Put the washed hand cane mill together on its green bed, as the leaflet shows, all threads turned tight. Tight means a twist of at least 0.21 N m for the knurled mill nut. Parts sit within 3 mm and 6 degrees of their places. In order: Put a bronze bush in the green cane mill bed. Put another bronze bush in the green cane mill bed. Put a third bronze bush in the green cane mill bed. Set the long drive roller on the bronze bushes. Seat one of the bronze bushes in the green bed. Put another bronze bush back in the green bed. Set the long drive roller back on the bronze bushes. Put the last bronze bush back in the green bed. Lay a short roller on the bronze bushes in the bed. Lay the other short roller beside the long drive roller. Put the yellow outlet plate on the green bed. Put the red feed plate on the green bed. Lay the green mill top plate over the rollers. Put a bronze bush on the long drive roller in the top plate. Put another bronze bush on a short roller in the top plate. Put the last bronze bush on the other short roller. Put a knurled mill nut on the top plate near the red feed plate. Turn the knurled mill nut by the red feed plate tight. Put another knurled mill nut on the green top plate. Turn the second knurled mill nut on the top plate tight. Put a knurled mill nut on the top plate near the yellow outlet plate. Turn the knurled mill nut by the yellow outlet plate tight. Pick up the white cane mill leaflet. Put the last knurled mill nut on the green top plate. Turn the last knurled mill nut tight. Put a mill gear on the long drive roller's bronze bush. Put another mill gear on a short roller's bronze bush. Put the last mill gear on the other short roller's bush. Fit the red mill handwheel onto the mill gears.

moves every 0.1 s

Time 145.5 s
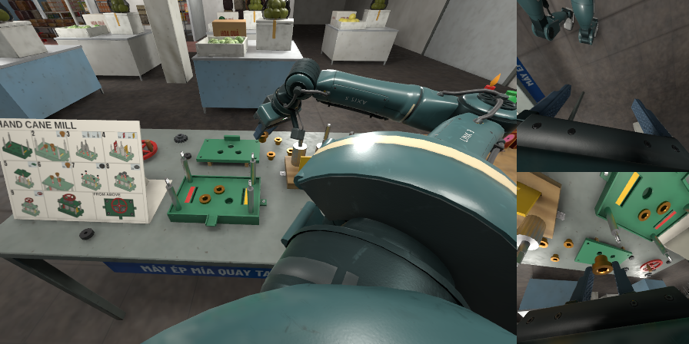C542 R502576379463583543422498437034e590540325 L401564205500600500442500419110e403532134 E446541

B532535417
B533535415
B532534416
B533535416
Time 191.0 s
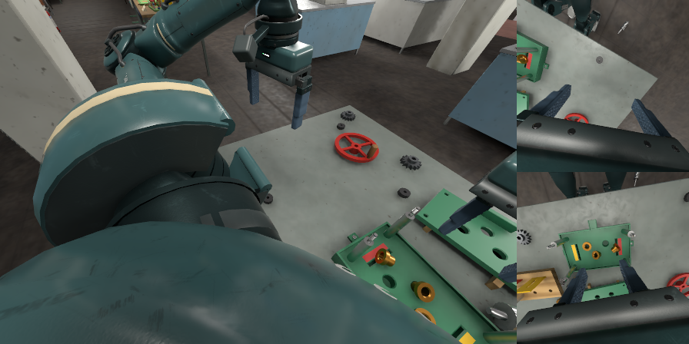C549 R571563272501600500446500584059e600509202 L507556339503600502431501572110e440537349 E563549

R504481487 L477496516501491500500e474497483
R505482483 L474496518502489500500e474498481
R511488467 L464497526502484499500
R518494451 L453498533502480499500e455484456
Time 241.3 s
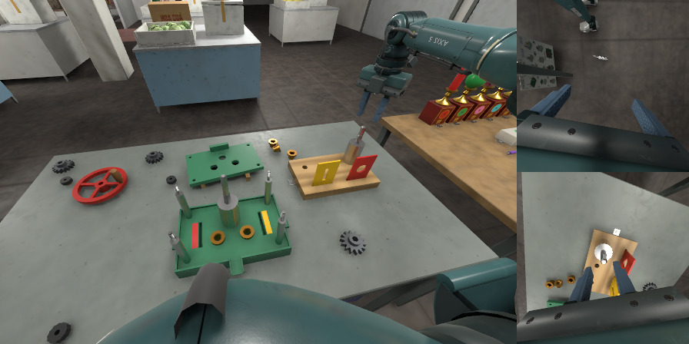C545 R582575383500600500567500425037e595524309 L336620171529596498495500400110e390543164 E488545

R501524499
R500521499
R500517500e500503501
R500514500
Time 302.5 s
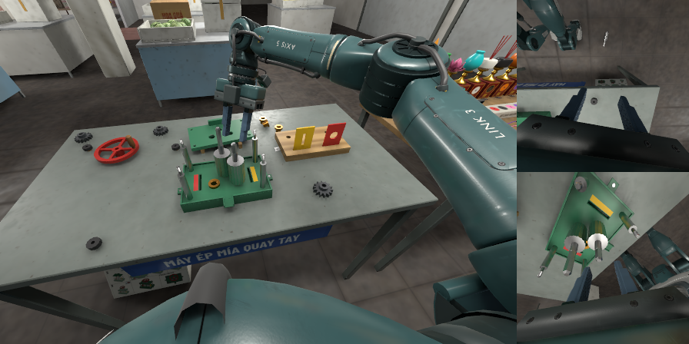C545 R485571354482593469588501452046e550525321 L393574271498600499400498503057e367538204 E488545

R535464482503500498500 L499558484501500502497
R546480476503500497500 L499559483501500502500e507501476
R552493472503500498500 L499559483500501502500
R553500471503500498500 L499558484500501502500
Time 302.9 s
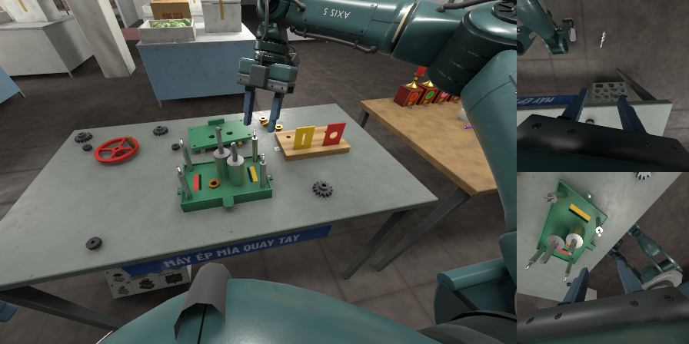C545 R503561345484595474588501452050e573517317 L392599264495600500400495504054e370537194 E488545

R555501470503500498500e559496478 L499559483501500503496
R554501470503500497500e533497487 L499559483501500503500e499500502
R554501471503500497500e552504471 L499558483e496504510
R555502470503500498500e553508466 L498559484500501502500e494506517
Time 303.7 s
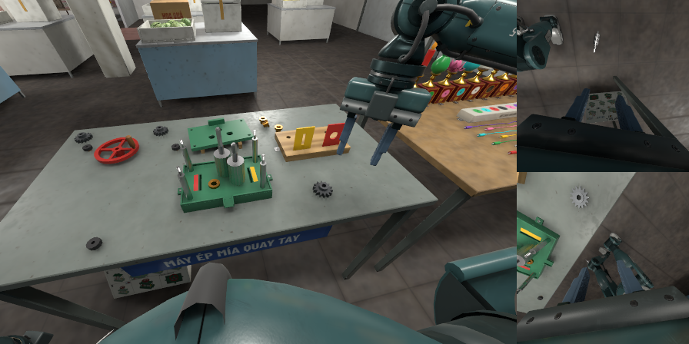C545 R550561319490598485588502452050e617523288 L391652250488599500401488504047e367543208 E488545

R554500471503500497500 L498558484500501502497
R554501471503500497500 L499560484500500503500e503536534
R551501472503500498500 L499556485e508540526
R537501480502500498500 L500539488501500501500e507527518
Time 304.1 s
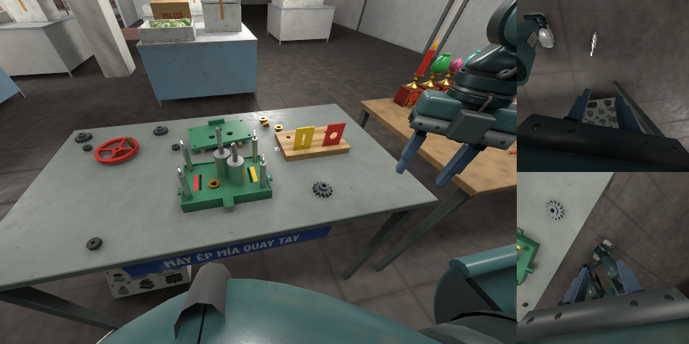C545 R572562307493599490588502452050e629535267 L390677243485599500401485505044e368558223 E488545

R522501488 L499521494e505515510
R513501494 L499513497500500501500e503510504
R512501494500500499500 L500513496500500501497
R512501494501500499500e503503486 L500512497e502506502
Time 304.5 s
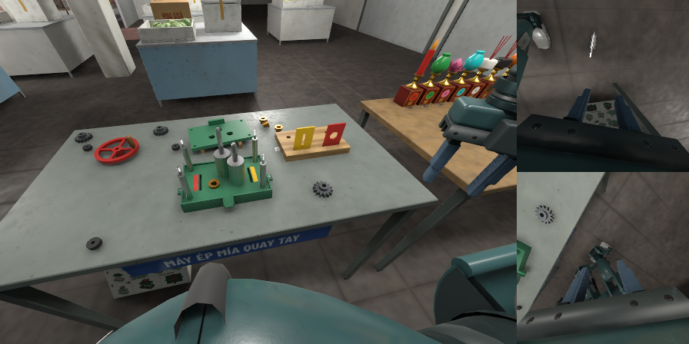C545 R579562303494599491588501452050e631539260 L390685241484599501401484505044e370564226 E488545

R512501494e503499484 L499512497e504509505
R512501493500500499500e502499484 L500513497e505511505
R512500493501500499500e503500486 L500513496499500501500
R514503492e502501481 L499516496
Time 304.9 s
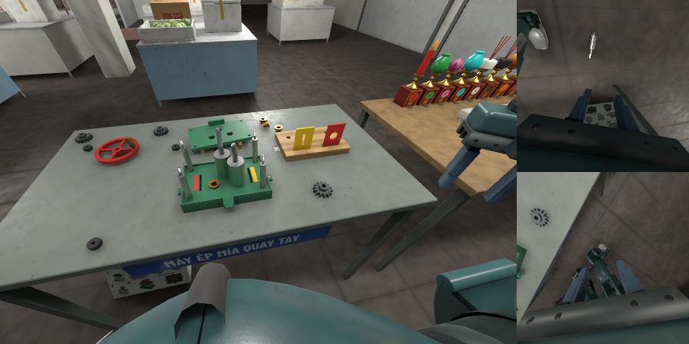C545 R584563300496600492588500452050e632540253 L390691239483599501402483505041e371568228 E488545

R525515487502500499500e503501459 L499530492500500501500
R535527482504500499500e499497437 L499543488501501502500
R532537482504500498500e495490435 L500539489
R521541488504500497500e492488453 L500524493500500501500
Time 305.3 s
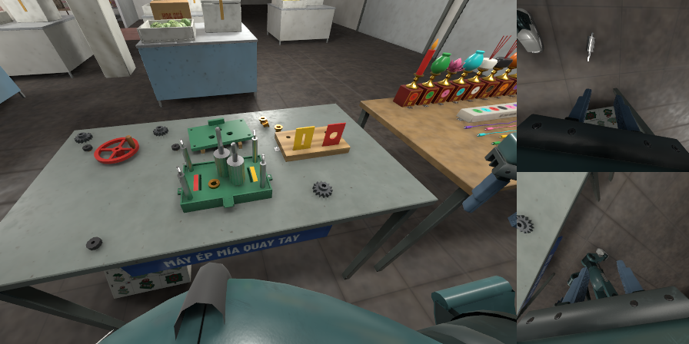C545 R597573294498600497588501452050e631538231 L390706235481598501402481505041e378581230 E488545

R512536494 L500512497
R506523497502500499500 L500504499
R503511499
R501504499
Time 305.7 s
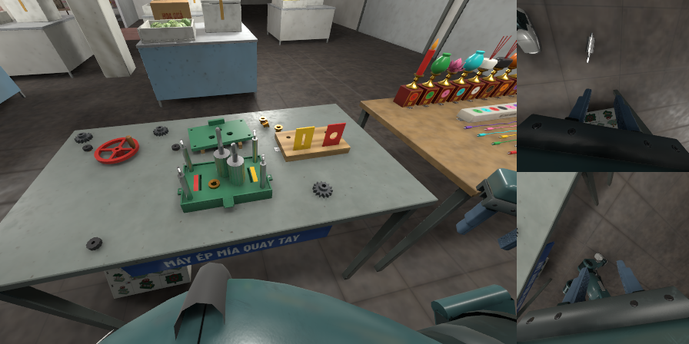C545 R601584292500600500588500452050e630536223 L390709234480598501402480505041e380584230 E488545

hold
hold
hold
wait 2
R500503500e500505501 L500503500e500503500
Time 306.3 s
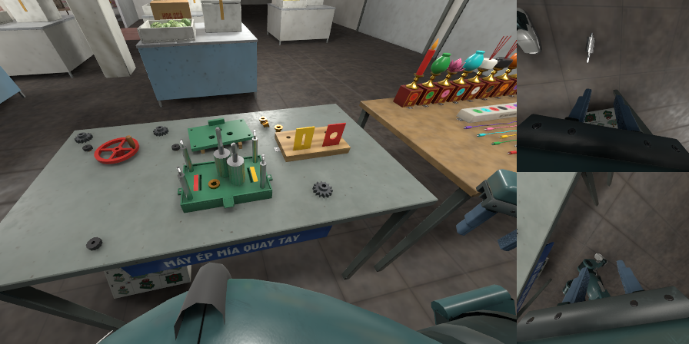C545 R601584292500600500588500452050e629536222 L390709234480598501402480505041e380583230 E488545

R500507500e500509501 L500507500e500507500
R500511500e500511501 L500511500e500511500
R500513500e500514500 L500514500e500514500
R500516500e500518500 L500517500e499517500
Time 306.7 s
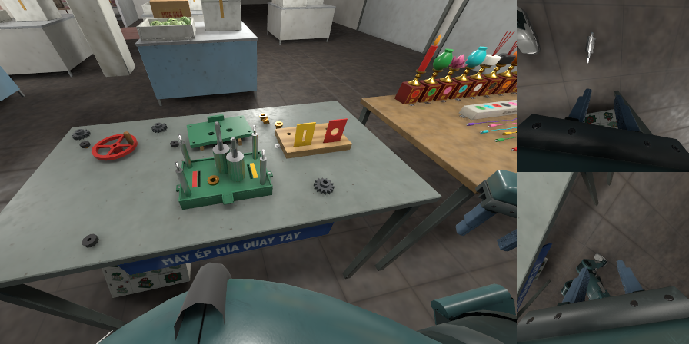C545 R601584292500600500588500452050e630536223 L390710234480598501402480505041e380584230 E488545

R500520500e500521500 L500520500e499520500
R500524500e500522500 L500523500e501523500
R500526500e500520500 L500526500e503525500
R500526500e500520500 L500526500e503525500
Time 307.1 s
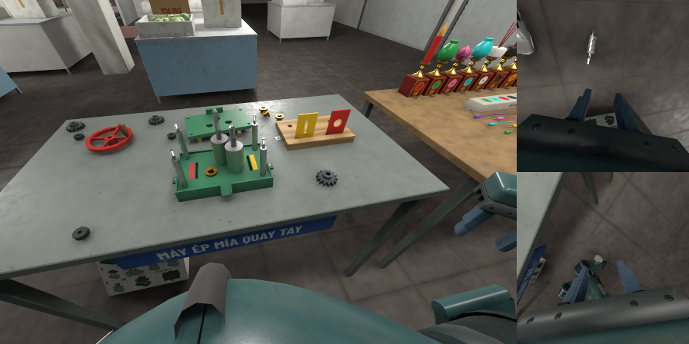C545 R601585292500600500588500452050e629536223 L390711234480598501402480505041e381584230 E488545

R500523500e500521500 L500523500e501522500
R500520500e500521500 L501520499e500520500
R500519500e500520500 L500519499e500520500
R500519500e500520500 L500519500e499519500
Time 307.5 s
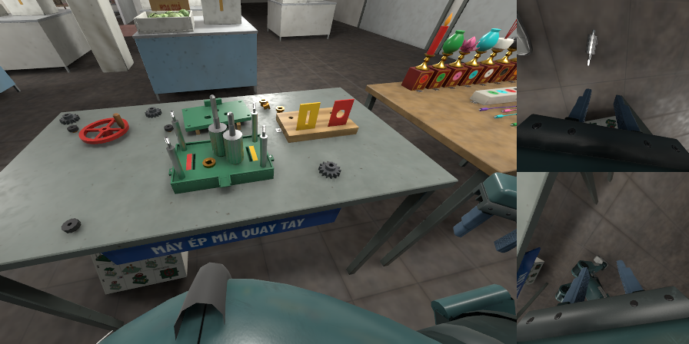C545 R601586292500600500588500452050e629535222 L390711234480598501402480505041e381584230 E488545

R500520500e500520500 L500520500e499520500
R500521500e500521500 L500521500e500521500
R500520500e500521500 L500520500e500520500
R500519500e500520500 L500520500e500520500
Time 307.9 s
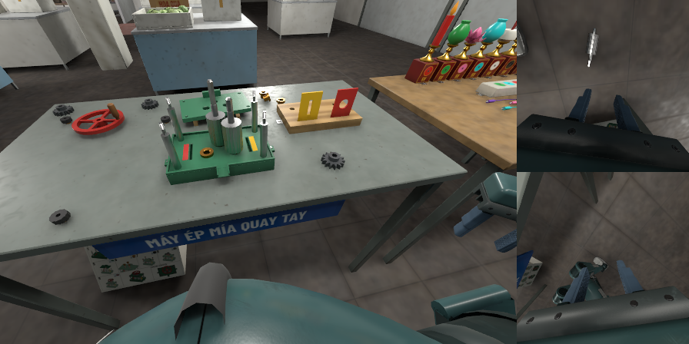C545 R601586292500600500588500452050e629536222 L390711234480598501402480505041e381585230 E488545

R500521500e500520500 L500521500e500521500
R500521500e500521500 L500521500e500521500
R500520500e500521500 L500520500e499520500
R500521500e500522500 L500521500e500521500
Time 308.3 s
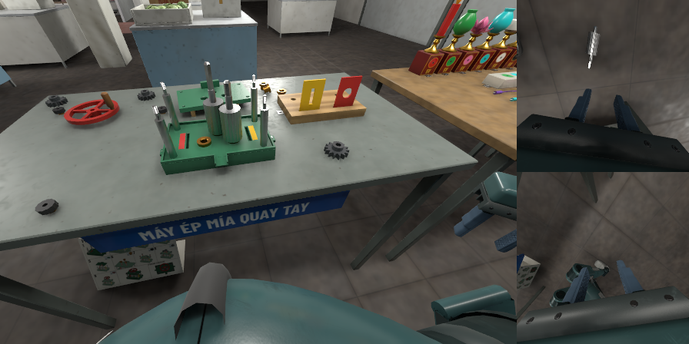C545 R601586292500600500588500452050e629535222 L389711234480598501402480505041e381584230 E488545

R500521500e500521500 L500520500e500520500
R500520500e500520500 L500520500e500520500
R500521500e500520500 L500521500e500521500
R500521500e500521500 L500521500e500521500
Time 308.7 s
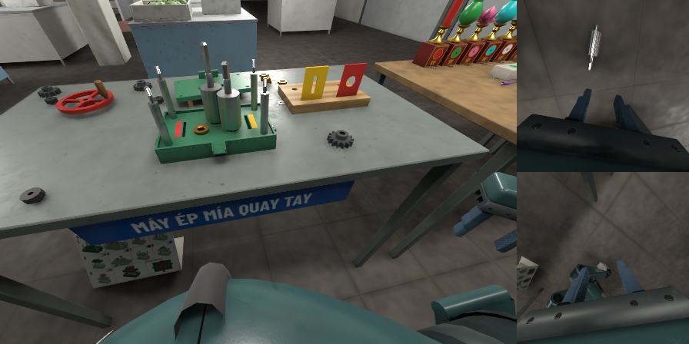C545 R601586292500600500588500452050e629535222 L390711234480598501402480505041e381584230 E488545

R500522500e500521500 L500522500e500521500
R500522500e500521500 L500522500e500522500
R500522500e500522500 L501522500e500522500
R500521500e500522500 L500521500e500521500
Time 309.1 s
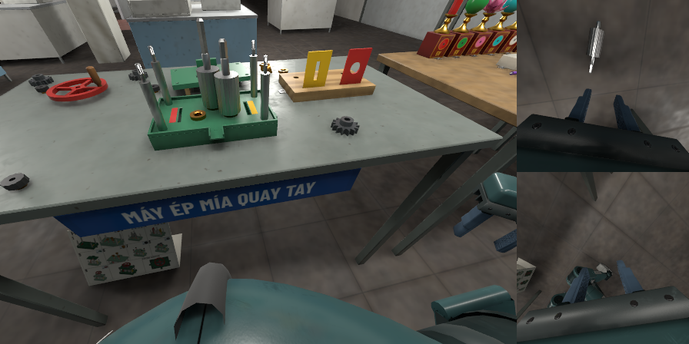C545 R601586292500600500588500452050e629534222 L390711234480598501402480505041e381584230 E488545

R500519500e500521500 L500519500e499519500
R500520500e500521500 L500521500e500520500
R500521500e500521500 L500521500e500521500
R500521500e500521500 L500521500e500521500
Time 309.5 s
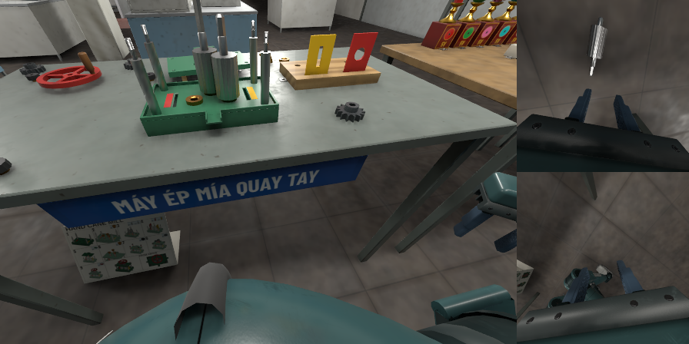C545 R601586292500600500588500452050e629535222 L390711234480598501402480505041e381584230 E488545

R500521500e500521500 L500520500e500520500
R500520500e500520500 L500520500e500520500
R500520500e500520500 L500520500e500520500
R500519500e500520500 L500519500e499519500
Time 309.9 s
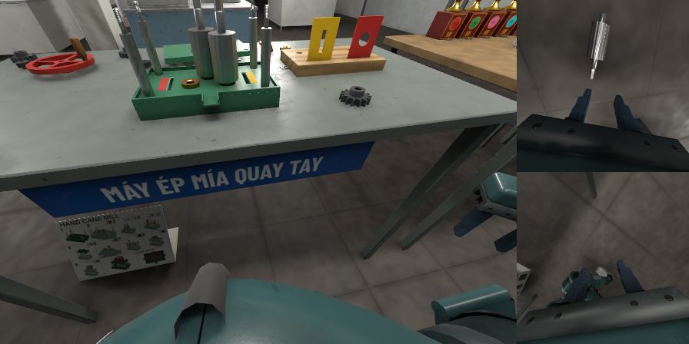C545 R601586292500600500588500452050e630535222 L390711234480598501402480505041e381584230 E488545

R500520500e500521500 L500520500e499520500
R500519500e500522500 L500519500e498519499
R500516500e500522501 L500516500e497517499
R500512500e500517501 L500512501e497513500
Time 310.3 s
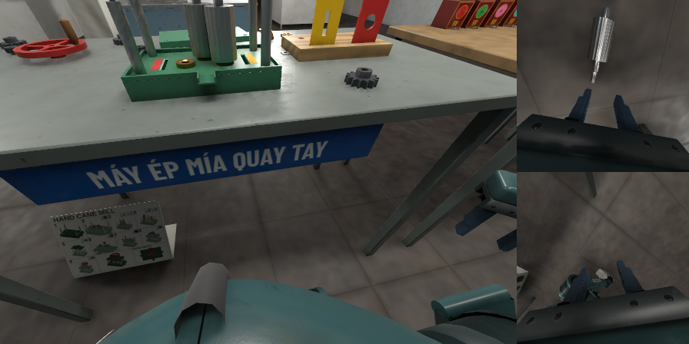C545 R601584292500600500588500452050e630535223 L390709234480598501402480505041e380583230 E488545

R500508500e500510500 L499508500e499508500
R500505500e500505500 L500505500e500505500
hold
hold
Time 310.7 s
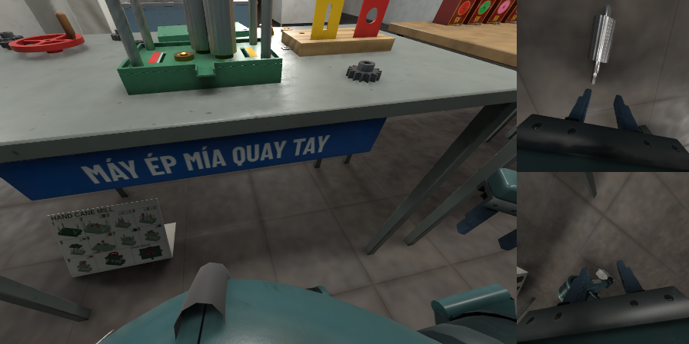C545 R601584292500600500588500452050e630536223 L390709234480598501402480505041e380583230 E488545

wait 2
L500501500 E501500
E513501
E538502
E571505
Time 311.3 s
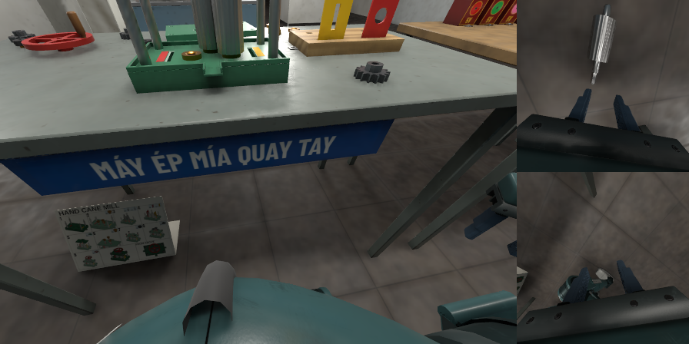C545 R604584286500600500585500448050e629536216 L390709240480598502402480510041e380583236 E491545

E603507
E627509
E640509
E639509
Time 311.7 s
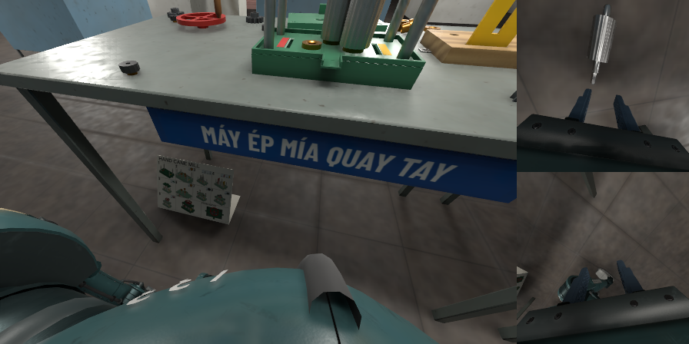C547 R620583230500600500550500413050e608535157 L409708291484598511419480555041e399582292 E520547

E624508
E597506
E561504
hold
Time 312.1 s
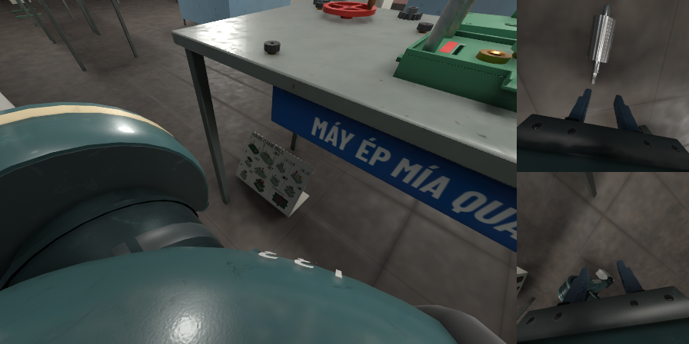C549 R608582177500600500506500400050e565534116 L447708325490598517452480586041e438582331 E546548

hold
hold
hold
hold
hold
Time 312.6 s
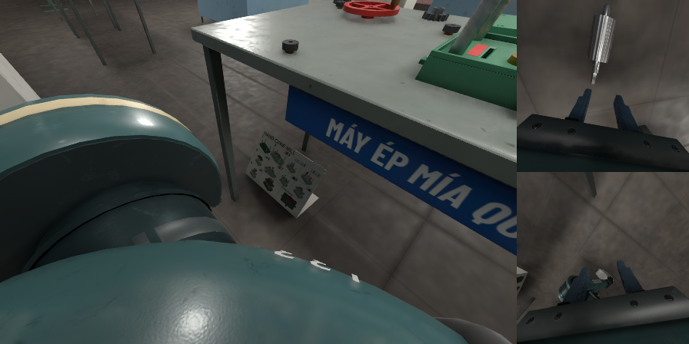C549 R606582173500600500502500400050e560534114 L451708328491598517456480587041e442582334 E549549

L500509498500500500497
L501518496
L502525495500499500500
L501527495
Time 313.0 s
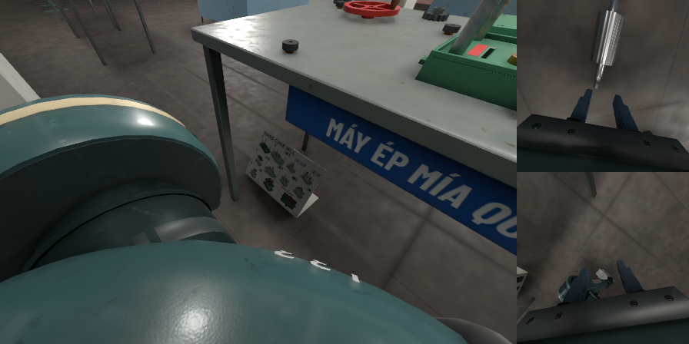C549 R606582173500600500502500400050e560534114 L451716326491598517455480587038e445587330 E549549

L501525494
L501520495
L500510498
L500503499
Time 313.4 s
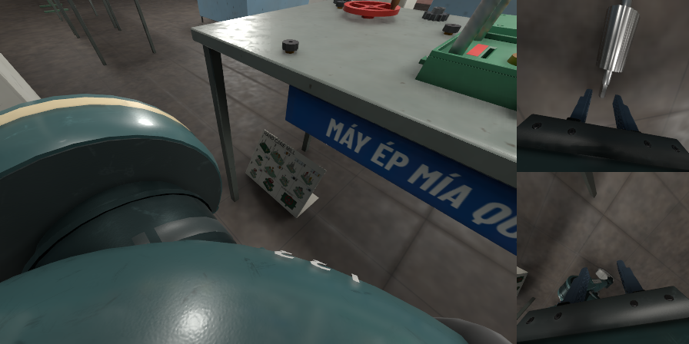C549 R606582173500600500502500400050e560534114 L451723324491598517455480587038e449595324 E549549

hold
hold
L500507501502500501496
L499514503503500501495
L499516502503500501500
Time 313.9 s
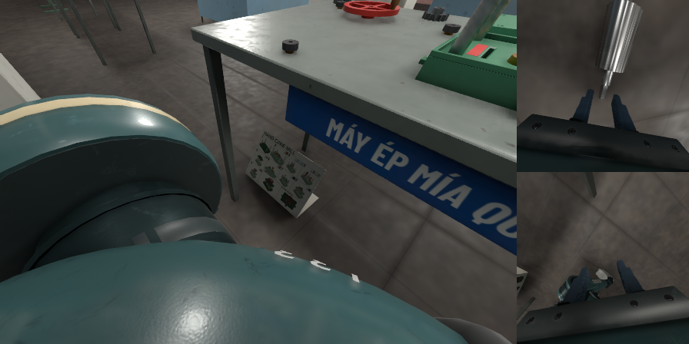C549 R606582173500600500502500400050e560534114 L451725325490598519455478587033e450598321 E549549

L499514503503500501500
L499512502
L499510502
L499506501
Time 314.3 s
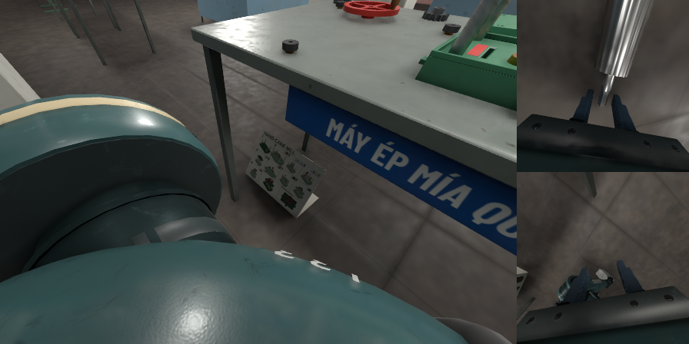C549 R606582173500600500502500400050e560534114 L451731326489597522455475586033e453603314 E549549

hold
hold
L500499500500500500467
hold
